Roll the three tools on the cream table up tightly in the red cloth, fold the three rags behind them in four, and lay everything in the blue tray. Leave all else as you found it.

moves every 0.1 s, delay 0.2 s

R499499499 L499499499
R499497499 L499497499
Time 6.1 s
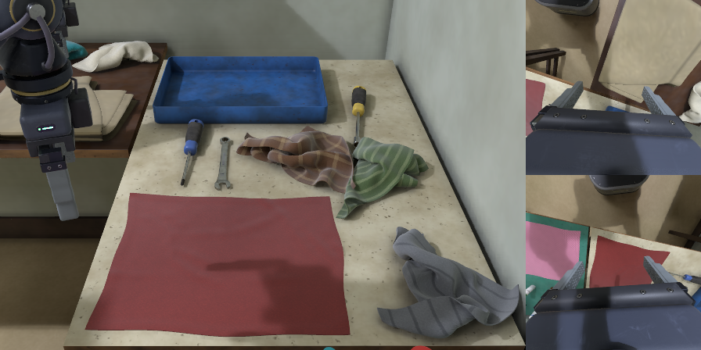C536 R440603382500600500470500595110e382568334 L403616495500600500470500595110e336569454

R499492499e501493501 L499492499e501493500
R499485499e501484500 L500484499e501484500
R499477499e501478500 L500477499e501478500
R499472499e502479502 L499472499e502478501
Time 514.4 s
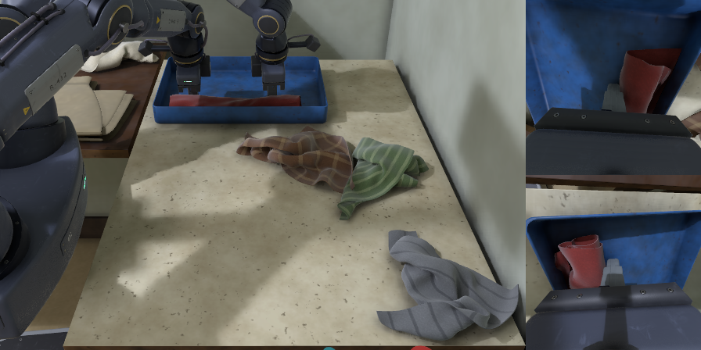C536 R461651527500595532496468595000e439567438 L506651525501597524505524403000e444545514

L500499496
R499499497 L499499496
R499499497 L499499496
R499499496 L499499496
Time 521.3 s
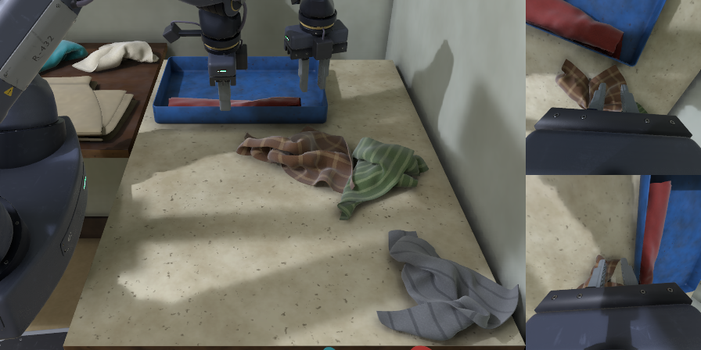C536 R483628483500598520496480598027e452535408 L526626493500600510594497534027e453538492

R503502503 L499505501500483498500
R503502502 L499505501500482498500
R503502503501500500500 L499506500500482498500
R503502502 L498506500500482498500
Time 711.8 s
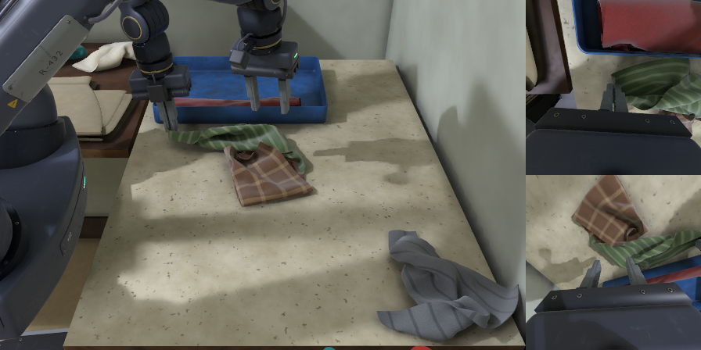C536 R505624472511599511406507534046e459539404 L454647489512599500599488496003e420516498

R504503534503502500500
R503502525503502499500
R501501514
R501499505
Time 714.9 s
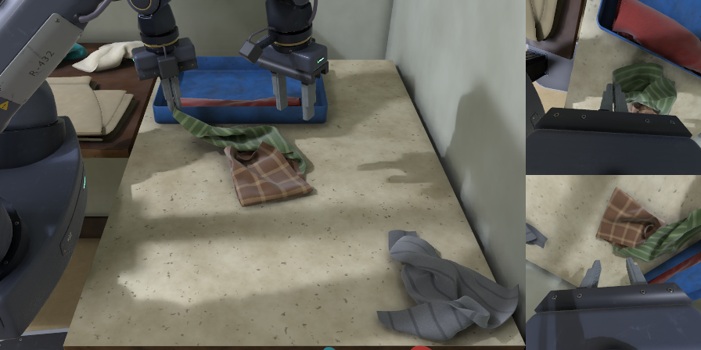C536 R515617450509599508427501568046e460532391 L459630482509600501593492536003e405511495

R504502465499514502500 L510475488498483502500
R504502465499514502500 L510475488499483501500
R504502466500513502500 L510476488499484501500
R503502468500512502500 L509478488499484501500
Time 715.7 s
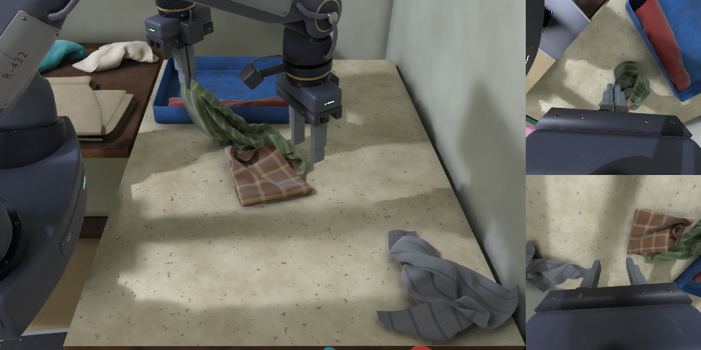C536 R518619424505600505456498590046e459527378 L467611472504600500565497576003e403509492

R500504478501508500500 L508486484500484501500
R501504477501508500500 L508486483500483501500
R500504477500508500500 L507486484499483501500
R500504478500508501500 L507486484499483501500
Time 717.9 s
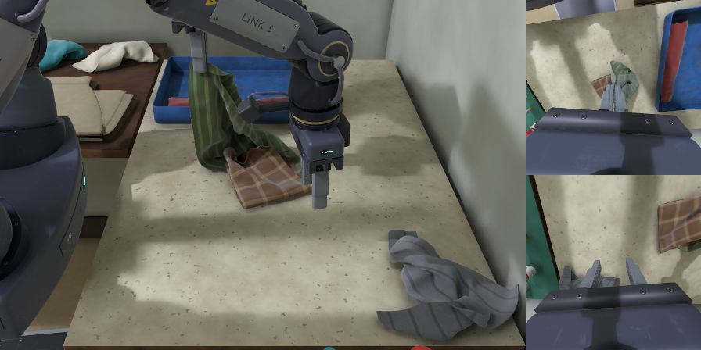C536 R519624405505600505480496598046e458525370 L475600458500600500521500598003e409509488

R496507528499499501500 L495501504500498500500
R495508532499499501500 L495501504500498500500
R495508534498499501500 L494501504
R495508533498500501500 L494501505500498500500
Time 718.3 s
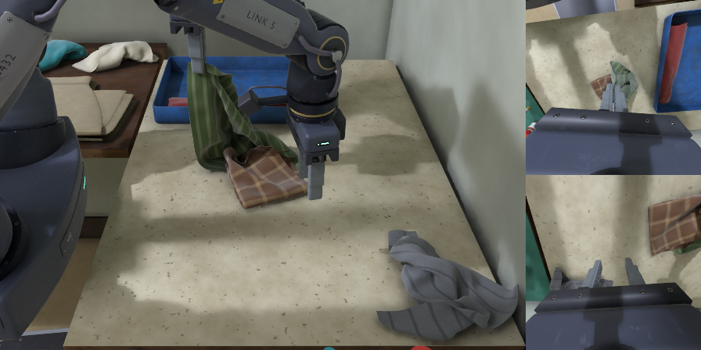C536 R518627415503600503480497598042e460528378 L473600460500600500519500598003e407509488

R495509532499500502500 L494502505
R495510531499499501500 L495502504500498500500
R494512529499499501500 L494502504500498500500
R493514529 L494502505500497500500
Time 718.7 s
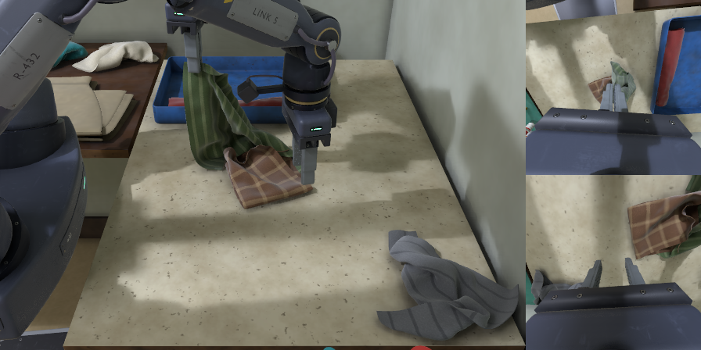C536 R516631430500600501479499598042e462533388 L471601462500600500516500599003e406509489

R493516527 L493502505
R493517527 L493503505500498500500
R494515523 L493502505500498500500
R494513519 L495502504500498500500
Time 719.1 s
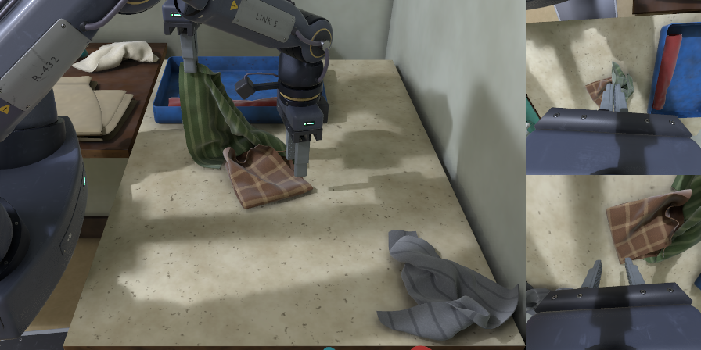C536 R514637441500600500479500598042e463540397 L469602464500600500513500599003e403509490

R495509514 L496501502500498500500
R497505509 L497501501
R499502504
hold
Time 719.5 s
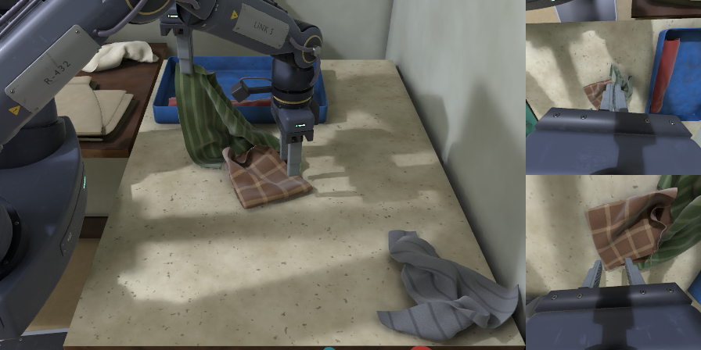C536 R512642448500600500479500598042e464543401 L468603466500600500511500599003e402509490

L499499499
hold
hold
hold
hold
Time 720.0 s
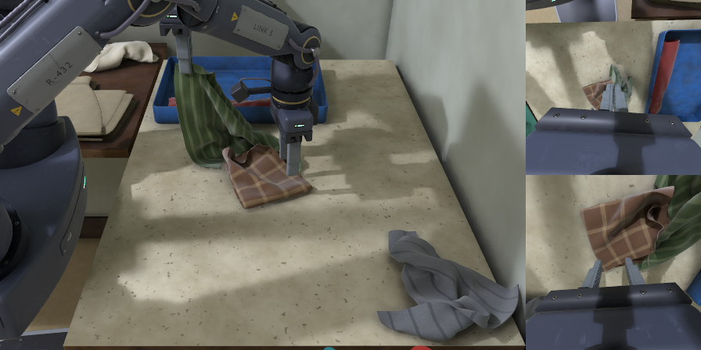C536 R512642449500600500479500598042e464544402 L467604466500600500510500599003e402509491

R499499498
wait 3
R499499498
R499500496500498500500
R498502493500496500500
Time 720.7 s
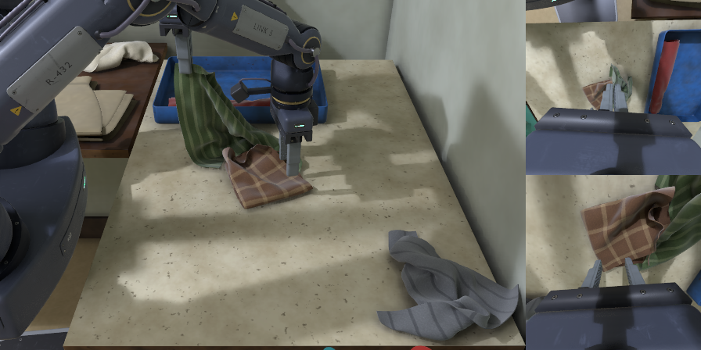C536 R512642448500600500479500598042e464543401 L467604466500600500510500599003e402509491

R497504491500494500500
R497506489500493500500
R497507489500492500500
R497510490500494500500
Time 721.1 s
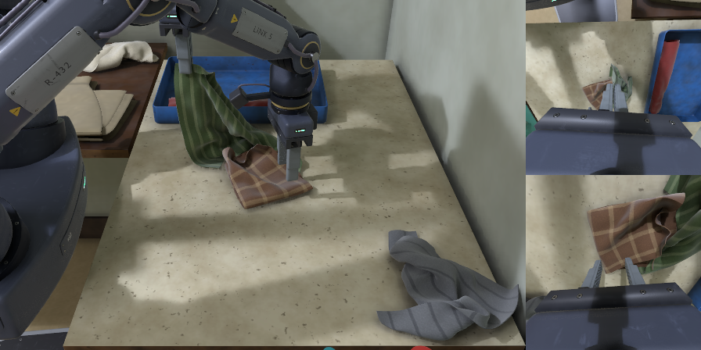C536 R512644445500600500470500595042e464543399 L467604466500600500510500599003e402509491

R498512494500496499500
R498514496500497500500
R499512497
R499509498
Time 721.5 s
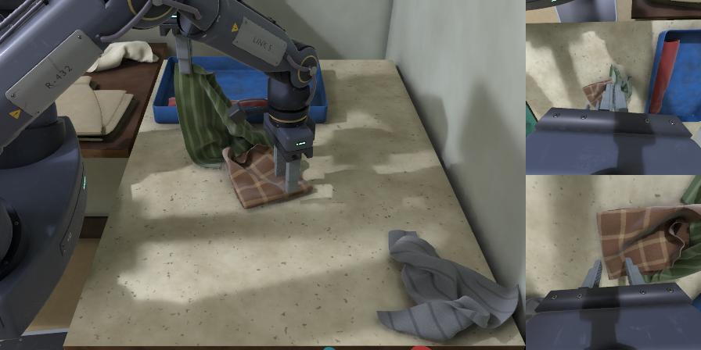C536 R511649443500600500465500594042e465544398 L467604466500600500510500599003e402509491

R499506498
hold
hold
hold
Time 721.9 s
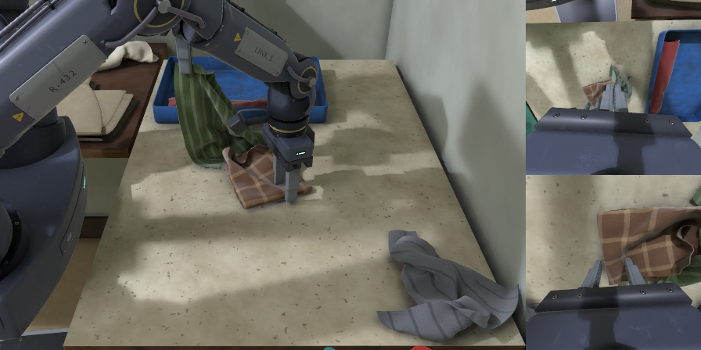C536 R511652442500600500464500593042e466545399 L467604466500600500510500599003e402508491

hold
R499500500
R499502500
R499503499
R500503499
R499504499
R499503499
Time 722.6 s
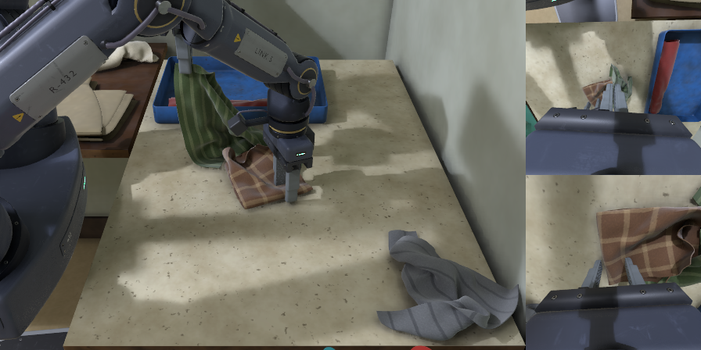C536 R511652442500600500464500593042e467546399 L467604466500600500510500599003e402508491

hold
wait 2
R499502499499500499495
hold
hold
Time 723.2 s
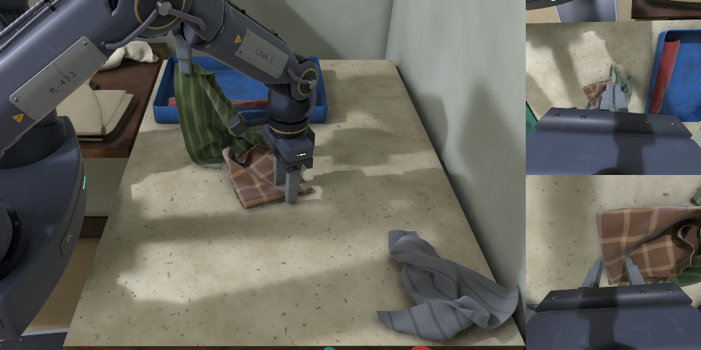C536 R511652442500600501464499593042e467546399 L467604466500600500510500599003e402509490

hold
R499503498500500500495
hold
R499502498499500500495
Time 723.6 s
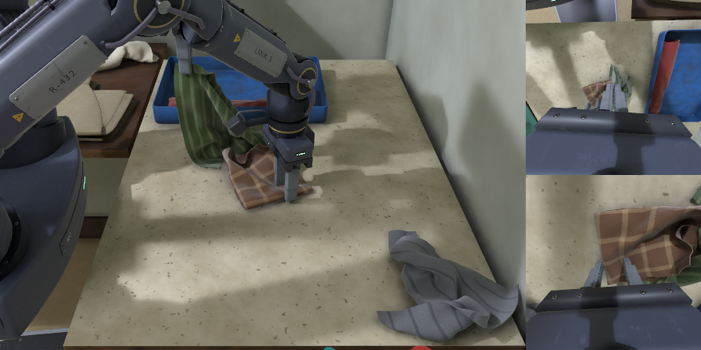C536 R511652443500600501464499593032e467545399 L467604466500600500510500599003e402509491

hold
R499503498499500500495
hold
R499503498499500500495
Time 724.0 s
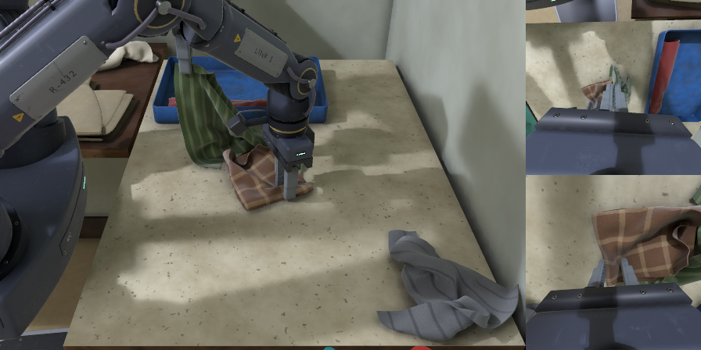C536 R511652443500600500464500593023e467546399 L467604466500600500510500599003e402509491

hold
R499503498500500500495
hold
R499503498500500500495
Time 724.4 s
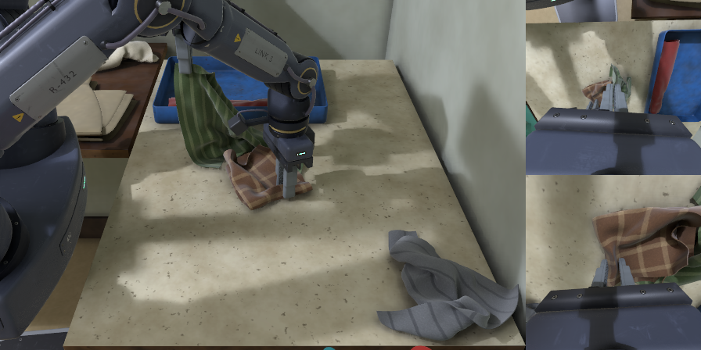C536 R511652442500600500464500593015e467546399 L467604466500600500510500599003e402508491

hold
R499502499500500500497
hold
R499503499500500500497
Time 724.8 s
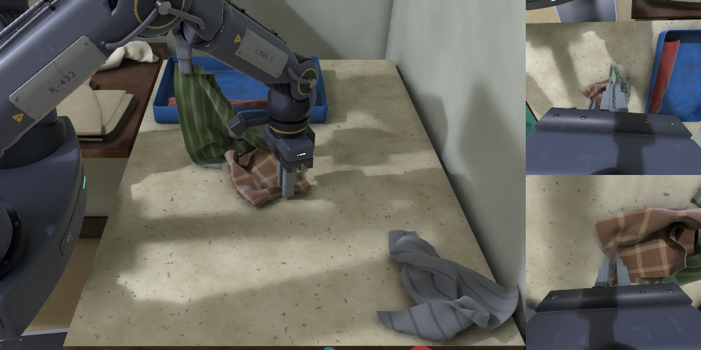C536 R511652442500600500464500593008e467545399 L467604466500600500510500599003e402509490

hold
hold
hold
R499502499
hold
R499503499
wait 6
R499502499
hold
hold
R499502498 L499499498
R499501496501501499500 L500498495500499500500
R500500492503503499500 L500497491500498500500
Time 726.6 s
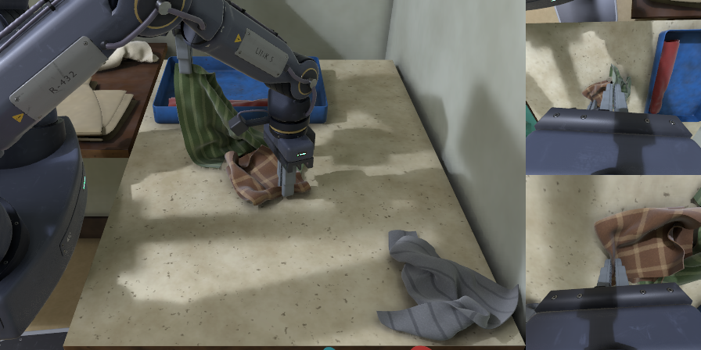C536 R511652442500600500464500593006e467545398 L467604466500600500510500599003e402509490

R502499487505504500500 L500497487500498500500
R503497484506505500500 L500497482500498500500
R503496482506505500500 L501496478500497500500
R503496481506506501500 L501495475500497500500
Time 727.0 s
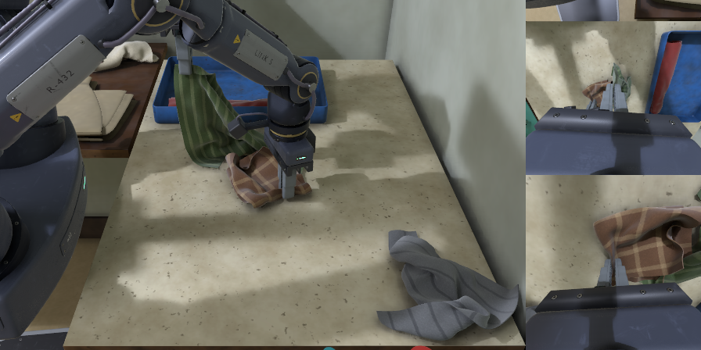C536 R512652439500600505468495594006e467543393 L468603462500600500508500600003e403508489

R503497479505506501500 L500495472500497500500
R504498479505507501500 L500496469500497500500
R503498478505507501500 L500496467
R504498477505507501500 L500496467500498500500
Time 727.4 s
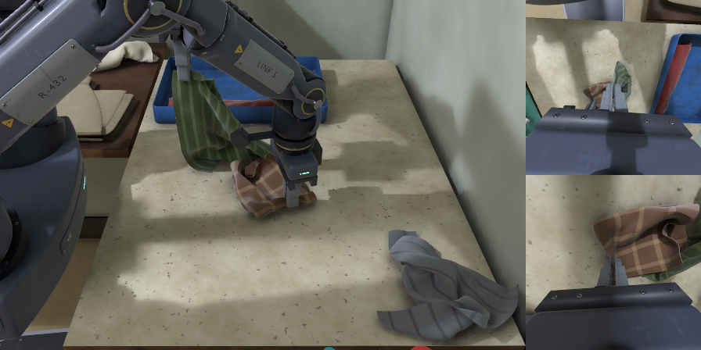C536 R513651431500599513476488596006e469540384 L468601452500600500504500600003e407508486

R503499477504506501500 L499497467
R503499478503506501500 L499499468
R503499478503505501500 L499501468499499500500
R503499477503505501500 L499502467
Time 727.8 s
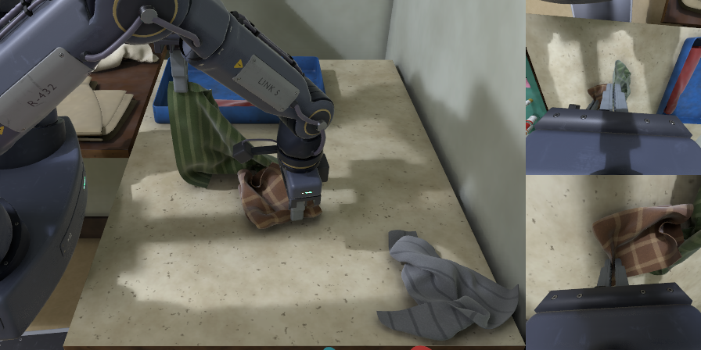C536 R515650422500598519485481597006e470538375 L468600439500600500502500600003e413508481

R502500477503505501500 L498503467
R501499479502505501500 L498503470500500499500
R501499483502504501500 L498503475
R501499488 L499502482
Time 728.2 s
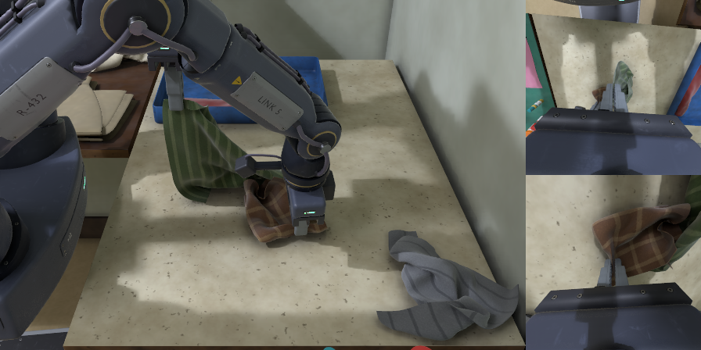C536 R516650413500597523492477597006e470538367 L468601425500600500501500600003e418509475

R501499492501501500500 L499501489
R500499497500501500500 L499500495
hold
hold
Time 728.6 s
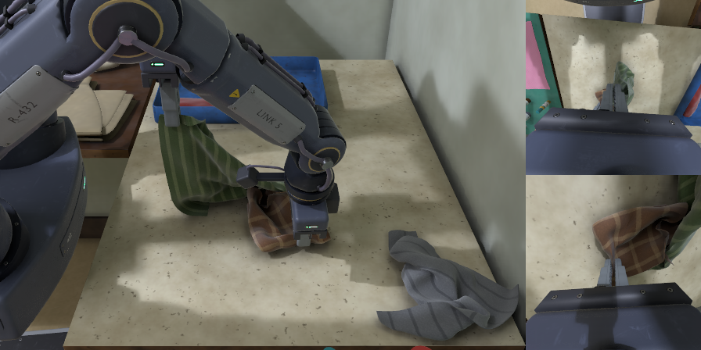C536 R517650408500597525495475597006e470537364 L468602419500600500501500600003e420509471

R499500500
hold
hold
hold
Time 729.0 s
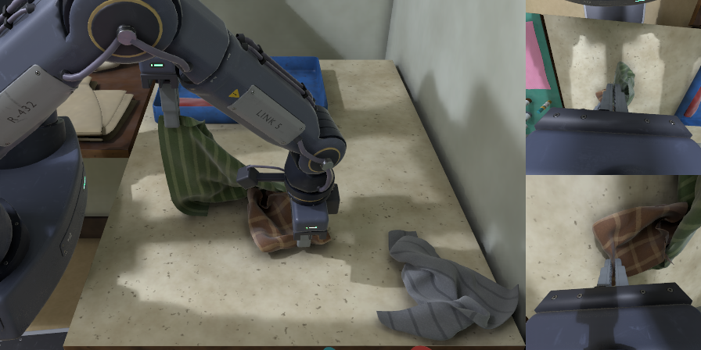C536 R517650408500597524496476597006e470538364 L468602418500600500501500600003e420509471

R499500501
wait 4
L500498500
L502496499
L505492498
L507489498
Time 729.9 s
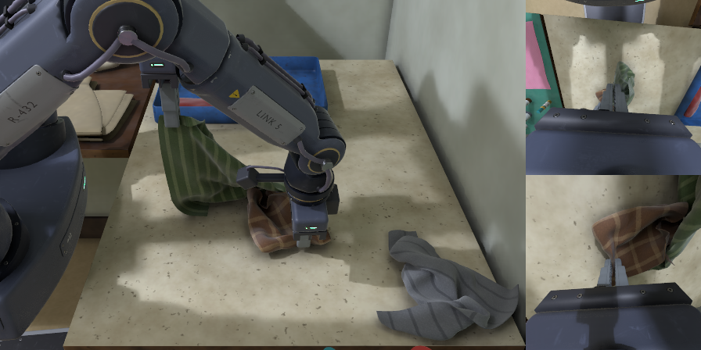C536 R517650408500597524496476597006e470538364 L468602418501600500501500600003e421509471

L509486497
L510485497501500501500
L511484496
L512484495
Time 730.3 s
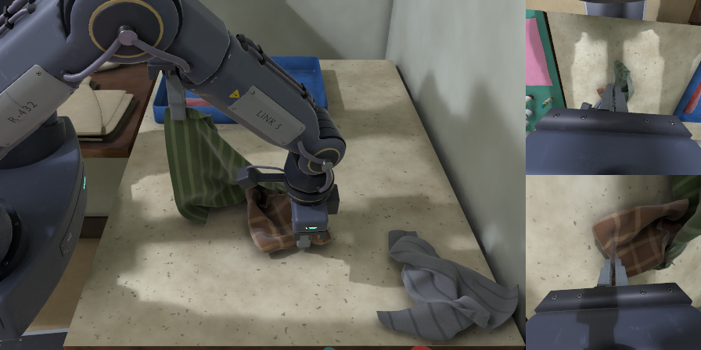C536 R517650408500597524496476597006e470538364 L472597417500600500501500600003e422510470

L511484494
L510486493
L509487493
L507489493
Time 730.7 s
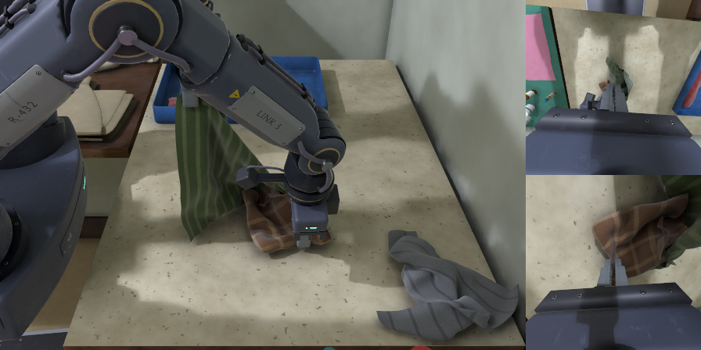C536 R517650408500597524496476597006e470538364 L477591415499600500501500600003e424511468

L505492495
L502495497
L501497499
hold
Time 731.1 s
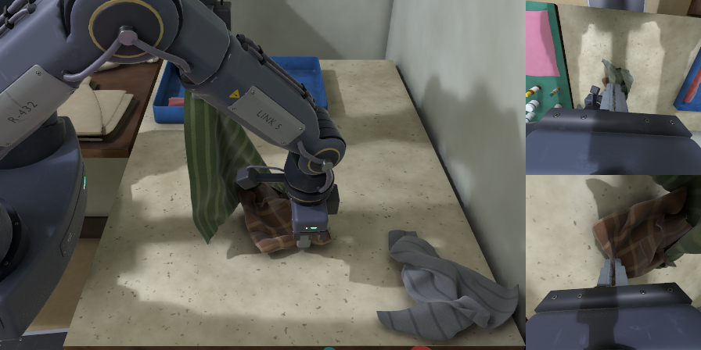C536 R517650408500597524496476597006e470538364 L480587413499600501501499600003e426511466

hold
hold
L499499500
hold
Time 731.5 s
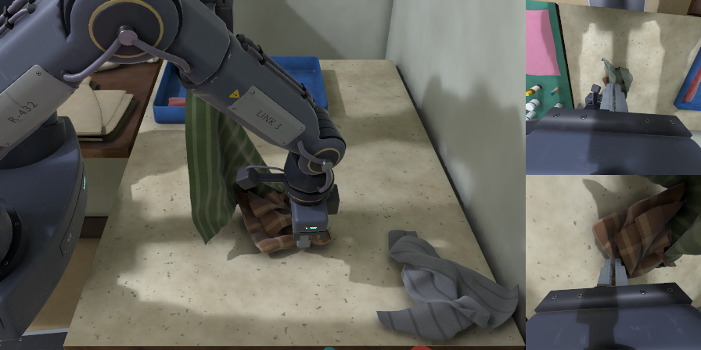C536 R517650408500597524496476597006e470538364 L480587412500600500501500600003e426511466

hold
hold
hold
hold
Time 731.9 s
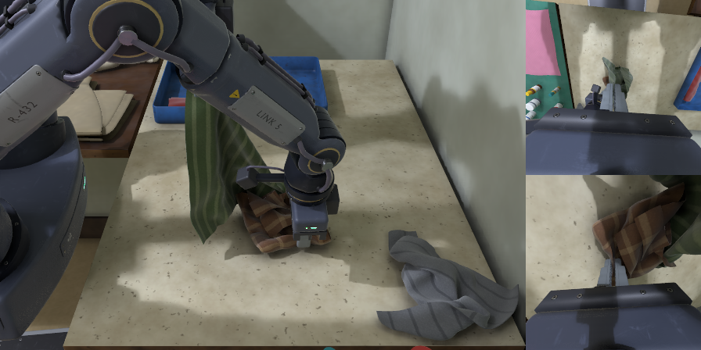C536 R517650408500597524496476597006e470538364 L480586412500600500501500600003e426511466

hold
hold
hold
hold
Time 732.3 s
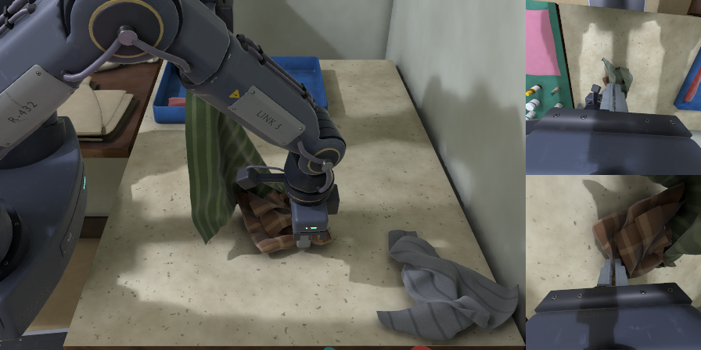C536 R517650408500597524496476597006e470538364 L480586412500600500501500600003e426511466

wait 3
L497502501
L495505502
L493509505
L490513507499499499500
L488517509
L486520511
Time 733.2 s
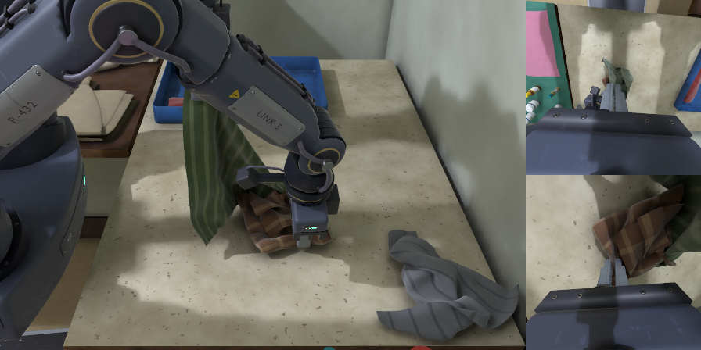C536 R517650408500597524496476597006e470538364 L478589413500600500501500600003e425511468

L488520513498500500500
L489519515497500500500
L490519517497500500500
L490519518497500500500
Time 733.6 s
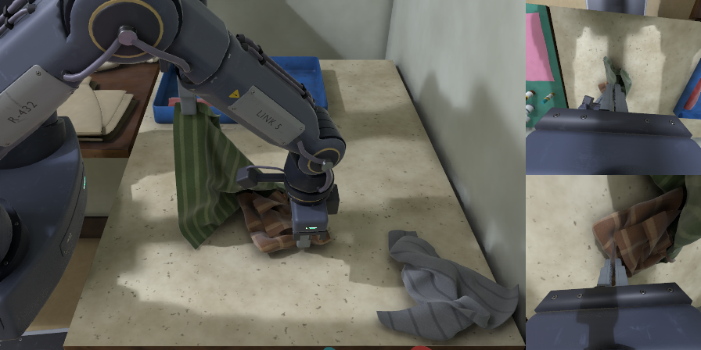C536 R517650408500597524496476597006e470538364 L473599419500600497500503600003e422510472

L491518518497500500500
L491518518496500500500
L491519518496500500500
L491519518497500500500
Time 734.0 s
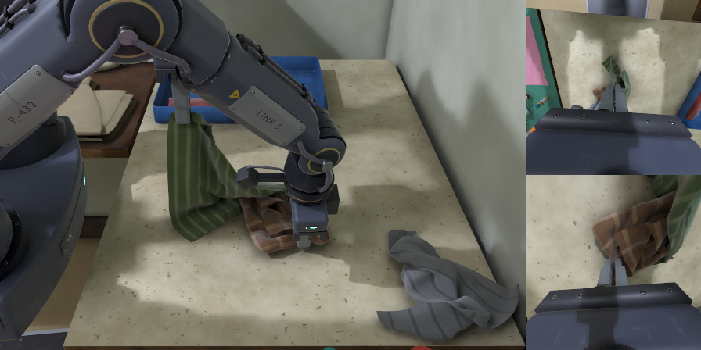C536 R517650408500597524496476597006e470538364 L470606425500600494501506600003e419510477

L492518518497500500500
R499499500 L493518517497500500500
L494519517497500500500
L494519517497500500500
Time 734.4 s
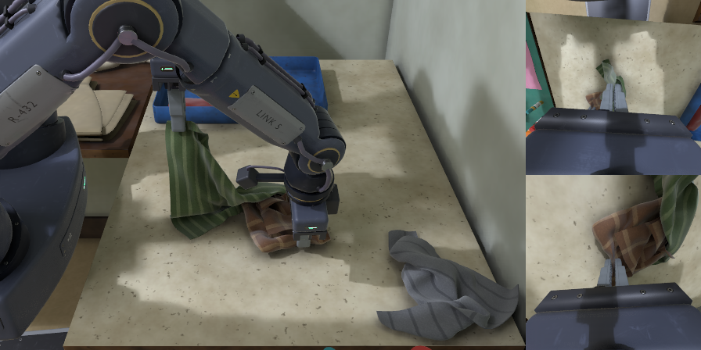C536 R517650408500597524496476597006e470538364 L467614433500599489501511599003e418510481

L494518517
L494518517498500500500
L494519517497500500500
L494519517497500500500
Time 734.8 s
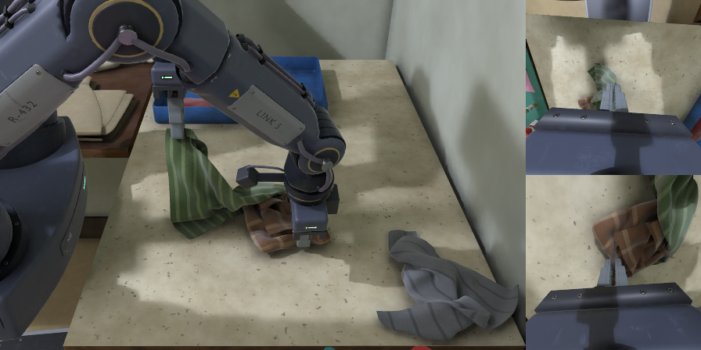C536 R517650408500597524496476597006e470538364 L465621440500599485501515599003e419511484

L494519517497500500500
L494519516497500499500
L495519516497499499500
L495518516497499500500
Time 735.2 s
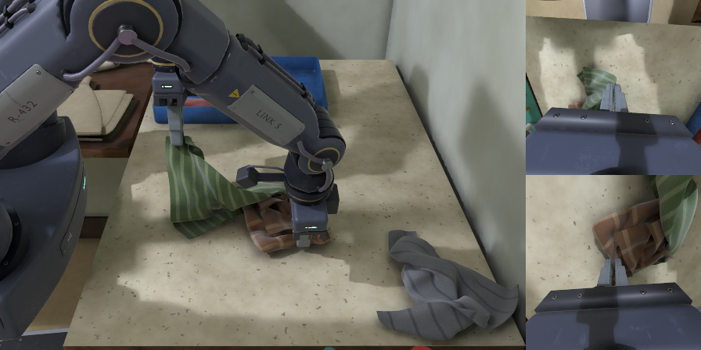C536 R517650408500597524496476597006e470538364 L463630447500598481501519598003e421513488

L496518516498500500500
L496518516498500500500
L496519516497500500500
L496518516497500500500
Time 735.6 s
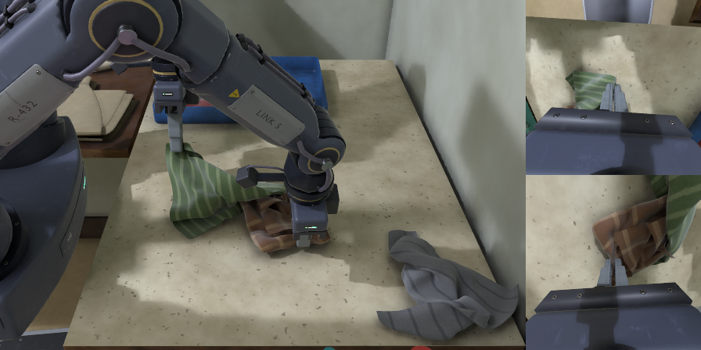C536 R517650408500597524496476597006e470538364 L462637453500597477500523597003e425516492

L497518515498500500500
L496518515498500500500
L497516514497500499500
L497514512
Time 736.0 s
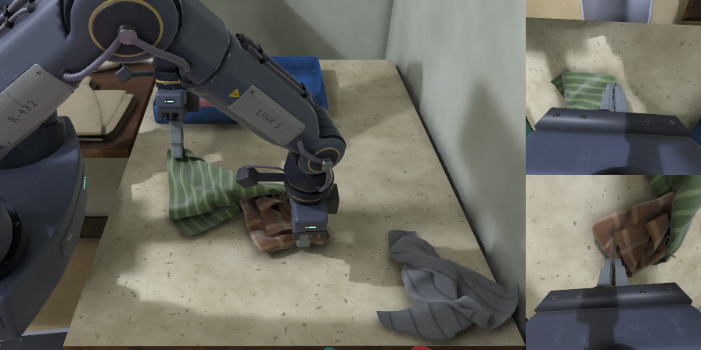C536 R517650408500597524496476597006e470538364 L461645460500596473500527596003e430521498

L498509508499500500500
L498506505
hold
hold
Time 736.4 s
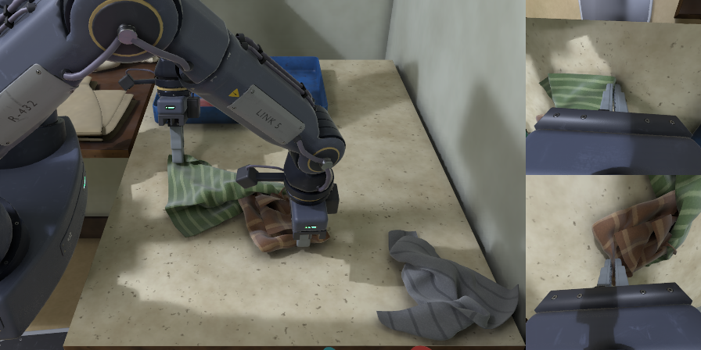C536 R517650408500597524496476597006e470538364 L460651464500596471500529596003e431525503

hold
L499500500499500500500
hold
L499499500500500500526
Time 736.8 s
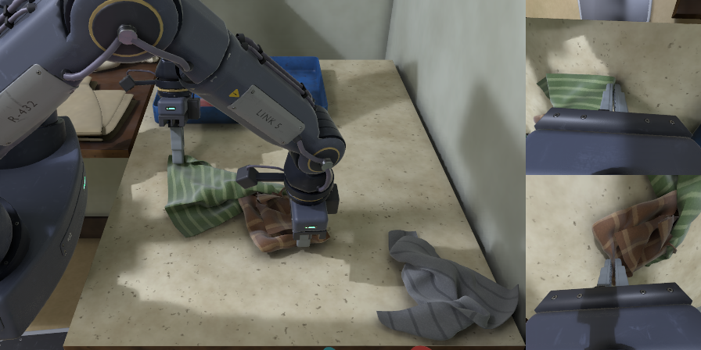C536 R517650408500597524496476597006e470538364 L460651465500596471500529596003e432525503

hold
L499497500
L499495501
L500493502
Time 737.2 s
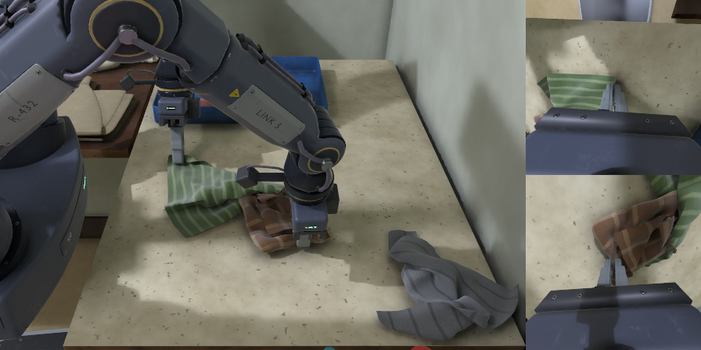C536 R517650408500597524496476597006e470538364 L460651465500596471500529596008e431525503

L499490502
L499488503
L499487503
L499487504
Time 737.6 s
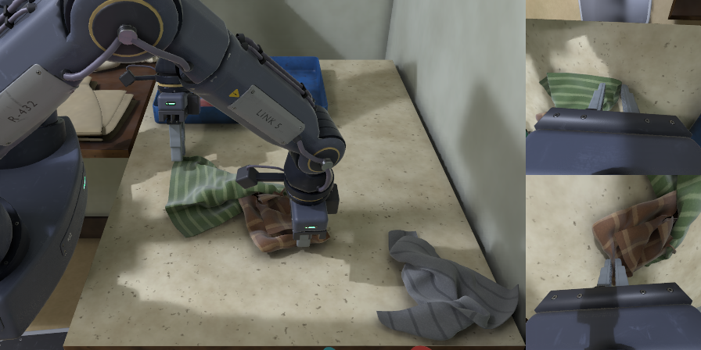C536 R517650408500597524496476597006e470538364 L460648466500596471500529596029e427522503

L499486504
L499487503
L499491502
hold
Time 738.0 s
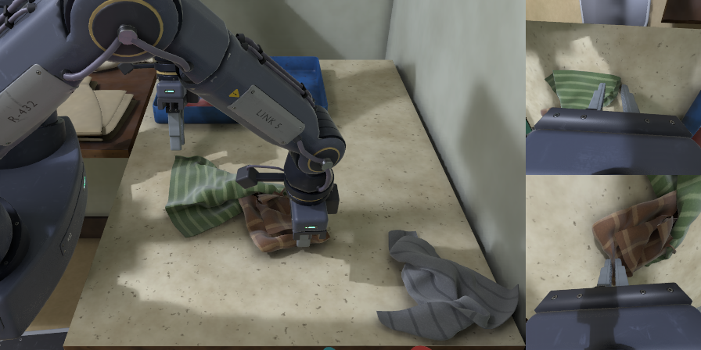C536 R517650408500597524496476597006e470538364 L460642468500596471500529596029e422519503

hold
L500500499
L500500499500500500517
L500499499500502499500
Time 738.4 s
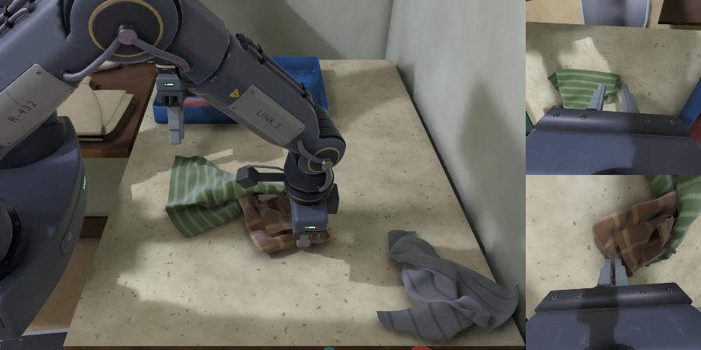C536 R517650408500597524496476597006e470538364 L460641468500596470500530596029e421519503

L499498498501504499500
L499498495502507498500
L499497493503510498500
L500496491503513497500
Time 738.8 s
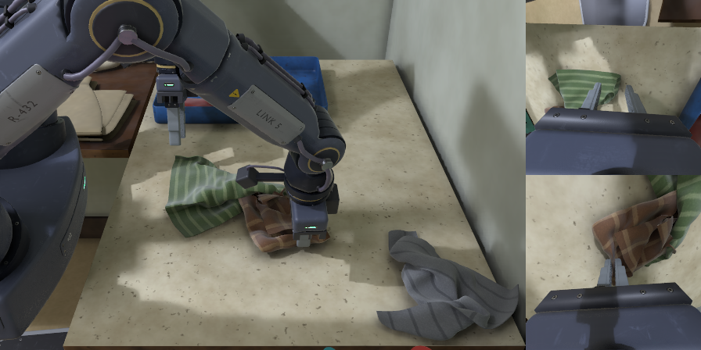C536 R517650408500597524496476597006e470538364 L460641467500596471504529596046e421519502

L500495491504515497500
L500495490504516497500
L500495490504516496500
L500496490504516496500
